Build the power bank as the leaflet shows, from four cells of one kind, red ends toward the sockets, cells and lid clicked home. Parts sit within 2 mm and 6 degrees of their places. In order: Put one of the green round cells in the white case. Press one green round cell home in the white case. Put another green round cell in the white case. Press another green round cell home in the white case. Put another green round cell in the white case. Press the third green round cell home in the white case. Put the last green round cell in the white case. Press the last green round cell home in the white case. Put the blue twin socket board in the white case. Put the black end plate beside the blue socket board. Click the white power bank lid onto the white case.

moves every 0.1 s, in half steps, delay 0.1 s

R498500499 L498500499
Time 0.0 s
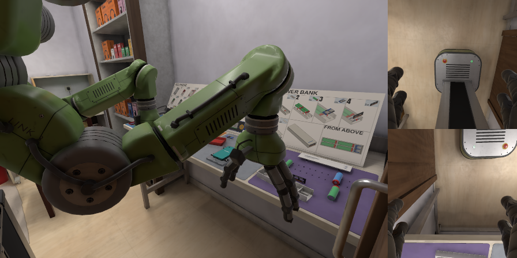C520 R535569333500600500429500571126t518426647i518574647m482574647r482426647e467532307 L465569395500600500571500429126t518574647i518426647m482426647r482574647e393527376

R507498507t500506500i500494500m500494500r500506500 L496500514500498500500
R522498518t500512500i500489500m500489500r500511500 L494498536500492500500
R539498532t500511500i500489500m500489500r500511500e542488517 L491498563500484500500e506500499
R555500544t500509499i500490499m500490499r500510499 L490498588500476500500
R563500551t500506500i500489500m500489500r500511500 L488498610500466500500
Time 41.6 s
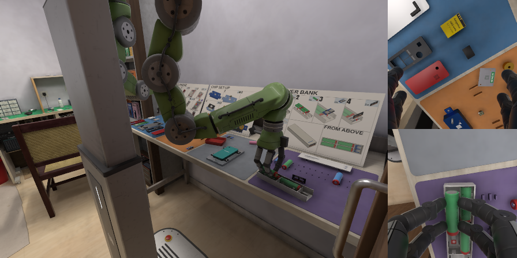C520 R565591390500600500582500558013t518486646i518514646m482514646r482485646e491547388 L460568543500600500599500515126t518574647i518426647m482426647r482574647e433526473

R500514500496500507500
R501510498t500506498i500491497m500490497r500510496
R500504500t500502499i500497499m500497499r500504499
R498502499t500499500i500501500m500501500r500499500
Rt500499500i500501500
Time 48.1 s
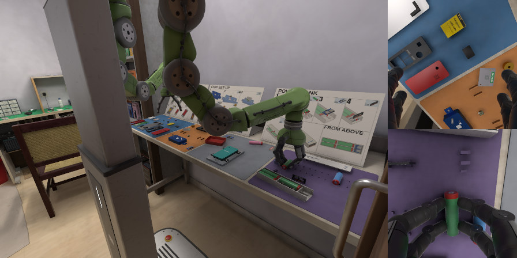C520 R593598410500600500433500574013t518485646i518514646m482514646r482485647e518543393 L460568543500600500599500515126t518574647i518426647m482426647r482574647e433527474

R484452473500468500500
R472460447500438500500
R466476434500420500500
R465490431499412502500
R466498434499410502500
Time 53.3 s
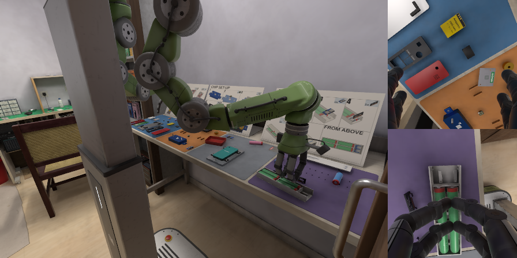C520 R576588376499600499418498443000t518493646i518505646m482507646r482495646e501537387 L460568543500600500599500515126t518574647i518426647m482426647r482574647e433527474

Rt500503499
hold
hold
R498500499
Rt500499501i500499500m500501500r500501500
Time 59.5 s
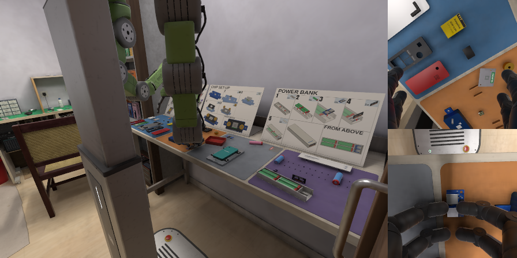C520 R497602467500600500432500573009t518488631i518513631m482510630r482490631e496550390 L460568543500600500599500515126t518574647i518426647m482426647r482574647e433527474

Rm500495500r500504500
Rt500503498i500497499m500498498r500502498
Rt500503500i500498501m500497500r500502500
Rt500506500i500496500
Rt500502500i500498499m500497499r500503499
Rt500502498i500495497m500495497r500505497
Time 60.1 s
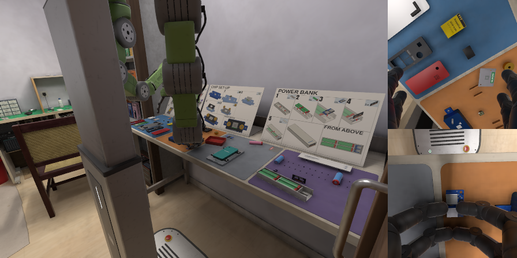C520 R497602467500600500432500573008t518488631i518513631m482507632r482493632e496550390 L460568543500600500599500515126t518574647i518426647m482426647r482574647e433527474

Rr500505496
R499496497m500496497
R499476497
R502452497
R506426494
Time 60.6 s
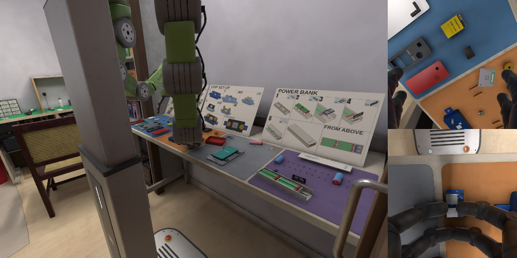C520 R497600467500600500432500573008t518488631i518512631m482506631r482494631e496549390 L460569543500600500599500515126t518574647i518426647m482426647r482574647e433527474

R517410487
R547426466499502502500
R579452445499504502500
R599478432498504499500
R605494426
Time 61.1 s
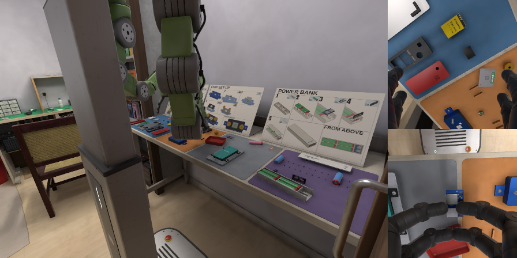C520 R507582460499600501433499574008t518488631i518512631m482506631r482494630e496546388 L460569543500600500599500515126t518574647i518426647m482426647r482574647e433527474

R602500422498504499500
R599500420
R595500418499504497500
R593500414498504496500
R591500413498504496500
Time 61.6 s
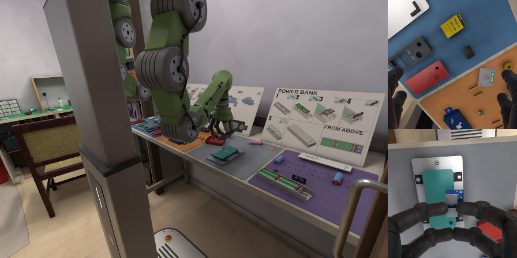C520 R534581440499600501435498576008t518488631i518512631m482506631r482494630e491543381 L460568543500600500599500515126t518574647i518426647m482426647r482574647e433527474

R589500409498504499500
R587500406497504498500
R583500403498504496500
R582500402498504496500
R579500399498504499500
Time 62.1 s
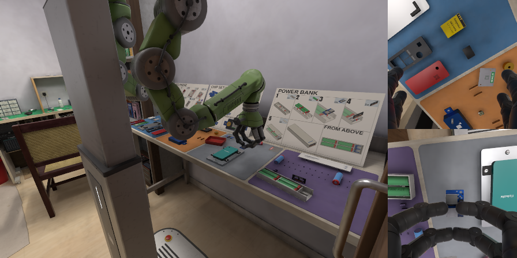C520 R558581416499600501438499578008t518488631i518512631m482506631r482494630e491542386 L460568543500600500599500515126t518574647i518426647m482426647r482574647e433527474

R577498395498504499500
R571500393497504498500
R566500393497504498500
R565500392
R558508399498502499500
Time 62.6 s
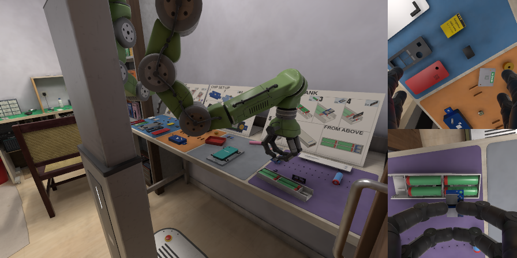C520 R577582389499600501441499581008t518488631i518512631m482506631r482494630e504540388 L460568543500600500599500515126t518574647i518426647m482426647r482574647e433527474

R549518413
R533534438497502498500
R520544460
R510542480
R503534492499502497500
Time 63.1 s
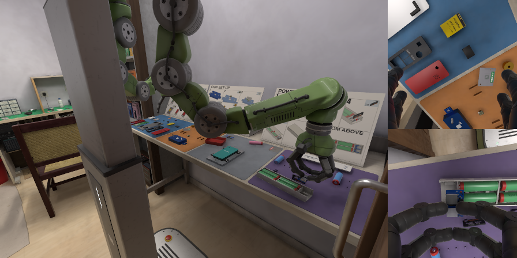C520 R589589370499600500442499581008t518488631i518512631m482506631r482494630e515541384 L460568542500600500599500515126t518574647i518426647m482426647r482574647e433527474

R498520499
hold
hold
hold
hold
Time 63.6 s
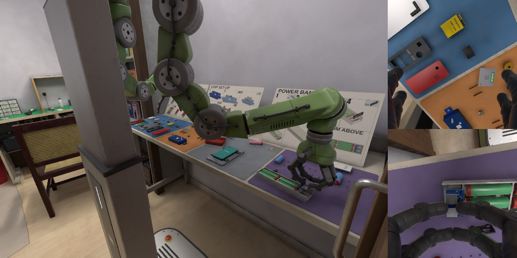C520 R589593369500600500443500582008t518488631i518512631m482506631r482494630e515542384 L460568542500600500599500515126t518574647i518426647m482426647r482574647e433527474

hold
R496498500
hold
Re500476500
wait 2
R497510501
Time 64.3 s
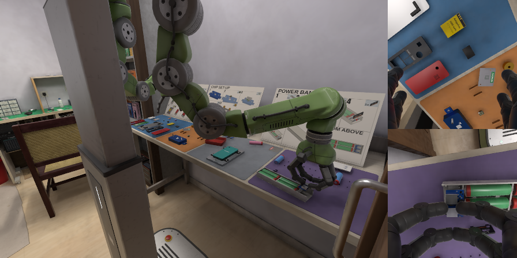C520 R589593369500600500443500582008t518488631i518512631m482506631r482494630e514542384 L460568543500600500599500515126t518574647i518426647m482426647r482574647e433527474

R497520501500498500500
R498522499
R498516499
R498512499
R498510499
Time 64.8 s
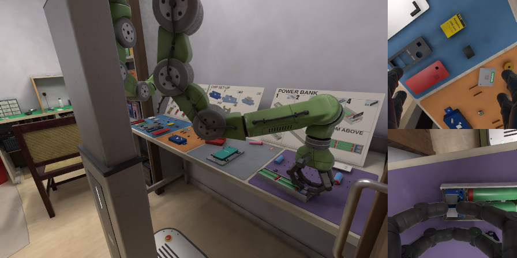C520 R589598369500600500442500581008t518488631i518512631m482506631r482494630e514543384 L460568543500600500599500515126t518574647i518426647m482426647r482574647e433527474

R498508499
R498504499t500502499i500497498m500497498r500503498
Rt500501499i500499499m500499499r500501499
R498496499t500499500i500501500m500501500r500499500
R497494501t500498500i500502500m500501500r500499500
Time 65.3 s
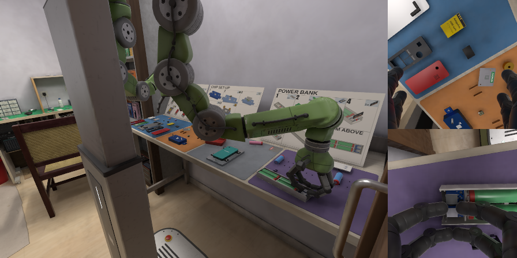C520 R589600369500600500442500581009t518488631i518512631m482507631r482494631e514543384 L460568543500600500599500515126t518574647i518426647m482426647r482574647e433527474

R497494501t500497500i500503500m500502500r500498500
R498490499t500495500i500505500m500509500r500491500
R498484499t500498500i500503500m500508500
R498478499i500501500
R498476499
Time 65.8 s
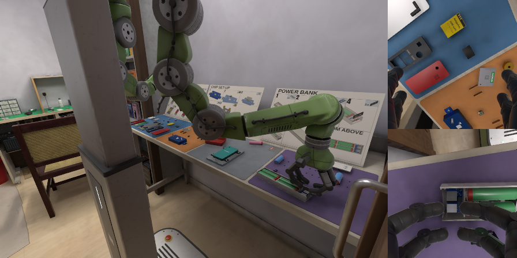C520 R589597369500600500442500581017t518483631i518517631m482514631r482485631e514543384 L460568543500600500599500515126t518574647i518426647m482426647r482574647e433527474

R500482500
hold
hold
R498500499
R498496499
R498478499
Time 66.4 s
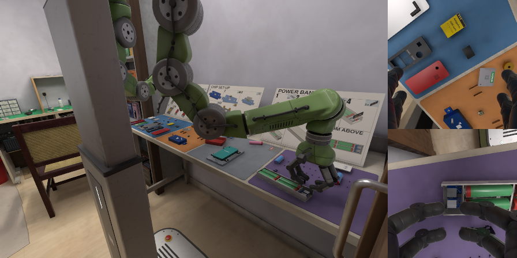C520 R589594369500600500442500581017t518484631i518516631m482516631r482484631e514542384 L460568543500600500599500515126t518574647i518426647m482426647r482574647e433527474

R497458501500508500500
R499460513497534498500
R503474530493562496500
R503488537489580498500
R503494537488586500500
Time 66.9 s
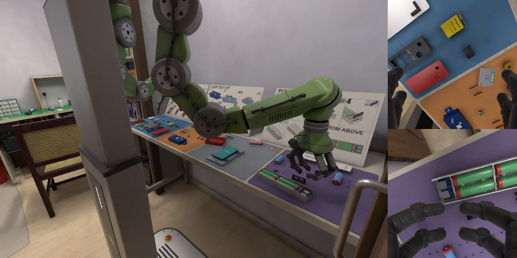C520 R590586373501600496470504595016t518484631i518516631m482516631r482484631e514541385 L460568542500600500599500515126t518574647i518426647m482426647r482574647e433527474

R504498535488588500500
R503504533490588501500
R505508529489582503500
R505512526491572504500
R503516518493560503500
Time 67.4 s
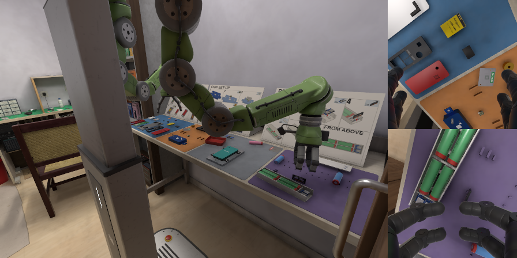C520 R591587382493599486546515587016t518484631i518516631m482516631r482484631e519542388 L460568543500600500599500515126t518574647i518426647m482426647r482574647e433527474

R500520512496548502500
R499522506498534503500
R499522502499520502500
R498512499
R498502499
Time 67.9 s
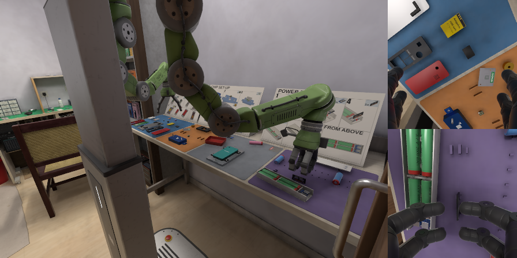C520 R591593385485598487572520566016t518484631i518516631m482516631r482484631e524542389 L460568543500600500599500515126t518574647i518426647m482426647r482574647e433527474

hold
hold
R500514504501500498500
R502528508504498498500
R501528506
R501520503
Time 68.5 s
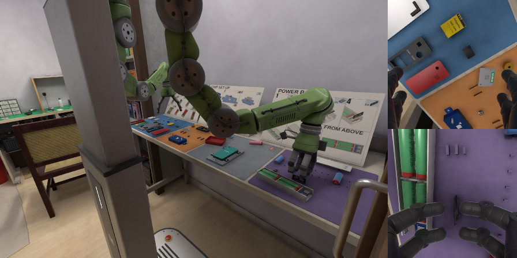C520 R591596386486598488572518567016t518484631i518516631m482516631r482484631e523543389 L460568543500600500599500515126t518574647i518426647m482426647r482574647e433527474

R497514501
R497506498t500504500i500497500m500497500r500503500
R498502499t500507500i500495500m500495500r500505500
R498502499i500495500m500495500r500505500
Rt500504500i500495500m500495500r500505500
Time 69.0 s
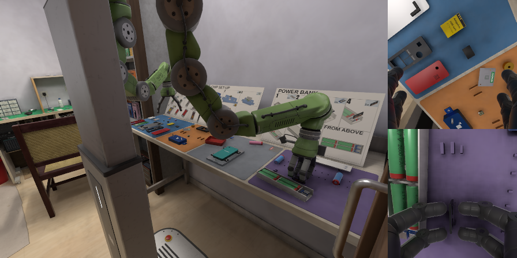C520 R592600386487598488572518567011t518488631i518514631m482513631r482486631e523544389 L460568543500600500599500515126t518574647i518426647m482426647r482574647e433527474

Rt500503500i500495500m500495500r500505500
Rt500501500i500495500m500495500r500505500
Rt500498500i500495500m500495500r500505500
Rt500502498i500497498m500497497r500504497
Rt500507495i500491493m500491493r500510492
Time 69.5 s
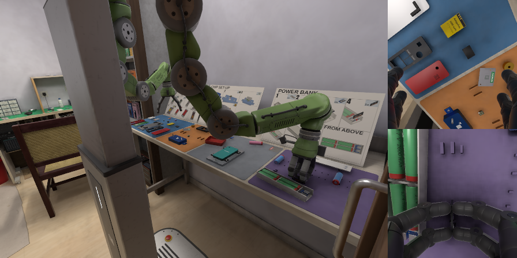C520 R592600386487598488572517567001t518491631i518507631m482507631r482492632e523544389 L460568542500600500599500515126t518574647i518426647m482426647r482574647e433527474

R498496499t500511492i500485488m500485488r500517487
R498476499t500510493i500484488m500484488r500517488
R497454498499494502500t500509494
R494450487497466505500
R491458476496436510500
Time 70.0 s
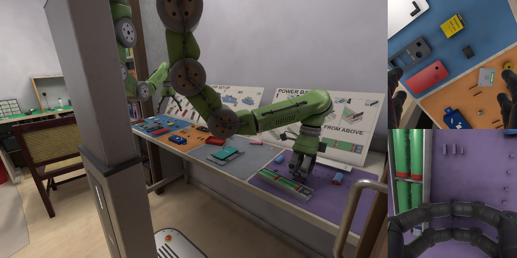C520 R592596386487598488571518568000t518493629i518507630m482507630r482493630e523543389 L460568543500600500599500515126t518574647i518426647m482426647r482574647e433527474

R489474465494420513500
R488486459490414513500
R489494458489412510500
R488498459488412509500
R485502460487418506500
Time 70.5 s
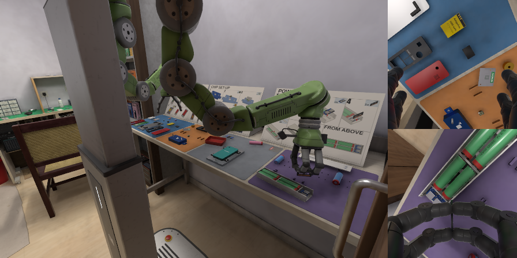C520 R589589376492596474508527596000t518493629i518507630m482507630r482493630e519541389 L460568543500600500599500515126t518574647i518426647m482426647r482574647e433527474

R486502461489428503500
R487506464490440501500
R489510468490452501500
R492516479493468500500
R494520487497480498500
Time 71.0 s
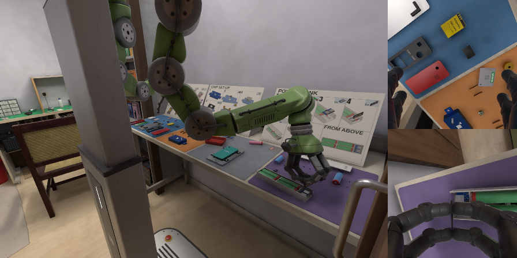C520 R587590366509593464449535579000t518493629i518507630m482507630r482493630e505544388 L460568543500600500599500515126t518574647i518426647m482426647r482574647e433527474

R497512493
R498504496
hold
hold
R496502500500500500500
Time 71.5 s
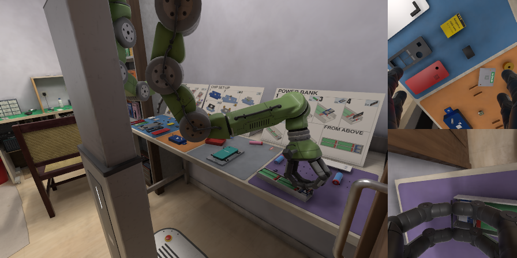C520 R587593365513592463443537573000t518493629i518507630m482507630r482493630e502545388 L460568543500600500599500515126t518574647i518426647m482426647r482574647e433527474

R496506500
R498508499499500502500r500516490
R500506500500500500500
R500504500502500497500
R500502500506500494500
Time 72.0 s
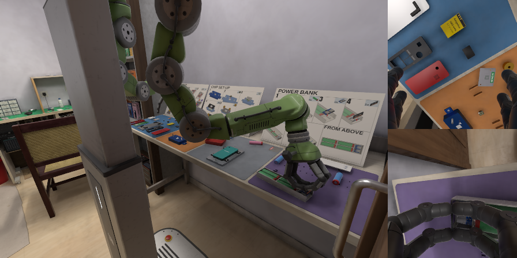C520 R586595365512592463443537573000t518493629i518507630m482507630r482493630e502545388 L460568543500600500599500515126t518574647i518426647m482426647r482574647e433527474

R498502499510500487500
R497504498511500483500
R495504497507500488500
R496504500
R497502501
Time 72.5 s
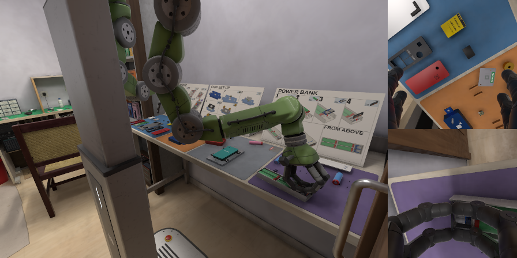C520 R586596365521593470446537576000t518493629i518507630m482507630r482493630e497546388 L460568542500600500599500515126t518574647i518426647m482426647r482574647e433527474

R497502501502500501500
R497502501507500504500
R497502501513500510500
R499502497519500514500
R501502494524500517500
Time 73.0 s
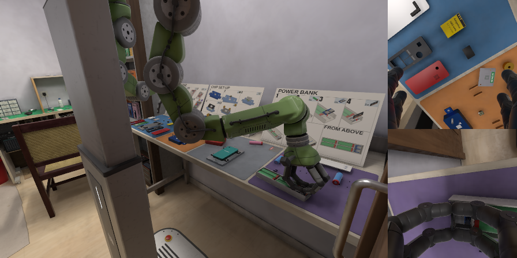C520 R586597365516596476445529578000t519493629i518507630m482507630r482493630e499546388 L460568543500600500599500515126t518574647i518426647m482426647r482574647e433527474

R504502493526500519500
R504502493526500519500
R503502492521500515500
R501500494517500511500
R499500497510500506500
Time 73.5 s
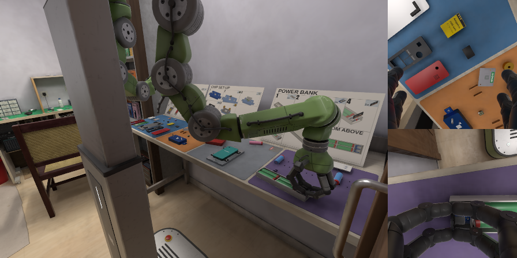C520 R587598365501600498442503582000t519493629i518507630m482507630r482493630e511544385 L460568543500600500599500515126t518574647i518426647m482426647r482574647e433527474

R498498499
hold
Ri500483487
Rt500507496i500487491m500487492r500512493
Rt500502499i500495497m500495498r500504498
Rt500499500i500501500m500501500r500499500
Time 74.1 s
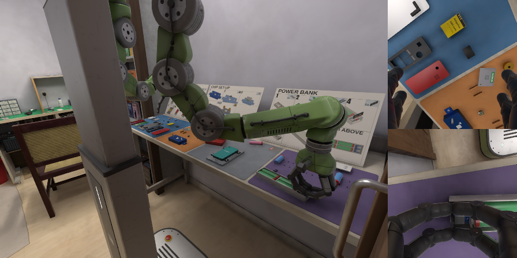C520 R587598365499600501442499582000t519493629i518507630m482507630r482493630e513543384 L460568543500600500599500515126t518574647i518426647m482426647r482574647e433527474

Rt500498500
Rt500498500i500502500m500502500r500498500
Rt500498500i500502500m500502500r500498500
Rt500496500i500505500m500505500r500495500
Ri500505500m500505500r500496500
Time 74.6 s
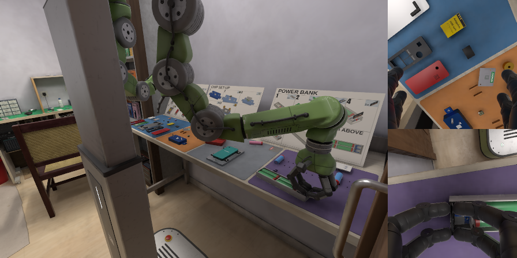C520 R587598365499600501442499582003t518490630i518509630m482509630r482490631e513543384 L460568542500600500599500515126t518574647i518426647m482426647r482574647e433527474

Rt500497501
hold
R498498499t500498501i500503500m500503500r500498500
R498490499t500492500i500508500m500508500r500492500
R498482499t500491500i500509500m500509500r500491500
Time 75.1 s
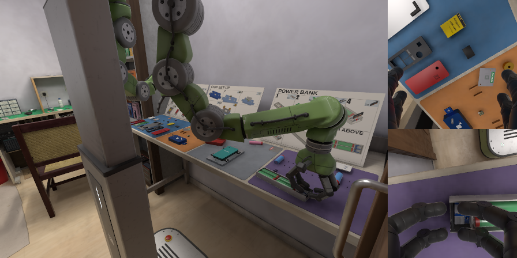C520 R587598365499600501442499582014t518485631i518515630m482515630r482485631e513543384 L460568543500600500599500515126t518574647i518426647m482426647r482574647e433527474

R498474499
R498468499
R498478499
hold
hold
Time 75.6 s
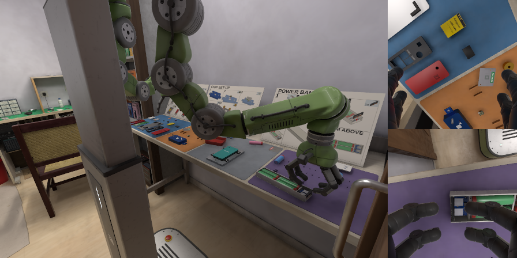C520 R587592365499600501442499582030t518477631i518523630m482523630r482477631e513542384 L460568543500600500599500515126t518574647i518426647m482426647r482574647e433527474

hold
R514496516500510500500t500496500i500505500m500505500r500495500
R532494536500522500500t500490502i500510502m500510502r500490502
R550492557500542500500i500510502m500510502r500490502
R565490571500562500500
R571490579503578499500
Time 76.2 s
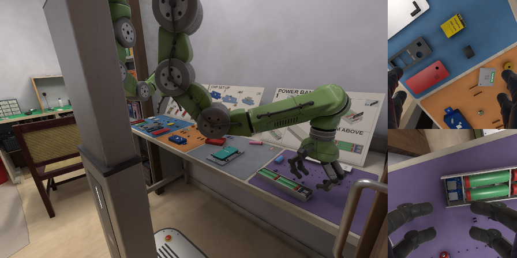C520 R593591372499600500457499590046t519469632i518531632m482531632r482469632e519541384 L460568542500600500599500515126t518574647i518426647m482426647r482574647e433527474

R573490583503588499500r500499500
R573492583503592499500
R573494580503590499500
R568500577504582498500
R562504571502570497500
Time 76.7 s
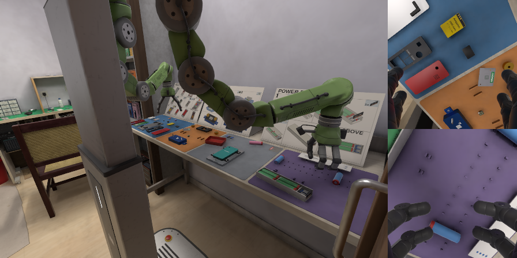C520 R613590394499600502534499594051t519467633i518533632m482533632r482467633e537537390 L460568542500600500599500515126t518574647i518426647m482426647r482574647e433527474

R554508561502554497500
R544510551502538497500
R532508536502522497500
R521506523501512498500
R510502511
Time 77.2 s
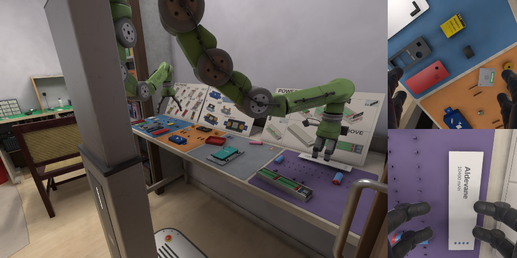C520 R627592409501600503571498570051t519467633i518533632m482534632r482467633e550530396 L460568543500600500599500515126t518574647i518426647m482426647r482574647e433527473

hold
hold
hold
R503516502497500501500
R509534505494500501500
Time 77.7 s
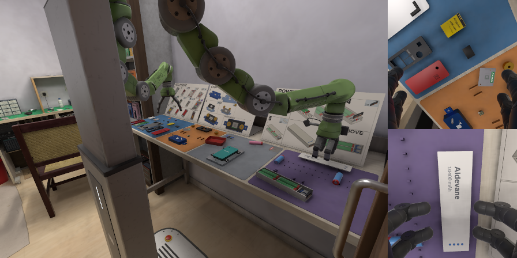C520 R629593411501600503573497568051t519467633i518533632m482534632r482467633e551529397 L460568542500600500599500515126t518574647i518426647m482426647r482574647e433527473

R507534504
R502524501
R498514499
R497506498t500503498i500497498m500497498r500503498
R496500500t500508498i500491498m500491498r500508498
